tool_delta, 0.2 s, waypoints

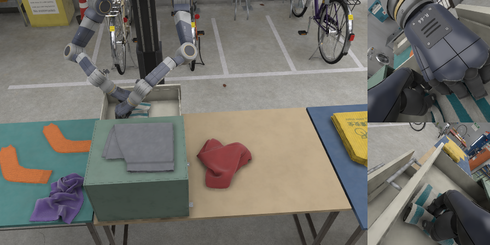R -325 1162 1282, 0 100 -1, 100 0 6, 4, tips 16 41 122, 21 61 126, 3 60 125, -13 54 122, -28 54 109. L -322 1161 1181, 0 100 0, 100 0 6, 0, tips 22 -47 121, 23 -64 127, 4 -53 124, -13 -51 121, -28 -53 109. Base. Camera 2181, -2 71 70, 100 2 0

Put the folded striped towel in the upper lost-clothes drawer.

R500500500500500500496t500504498i500492497m502498499r500505500l500507500 L500500500500500500500t494501499i498510496m500496500r500492500l501493500 B500500500
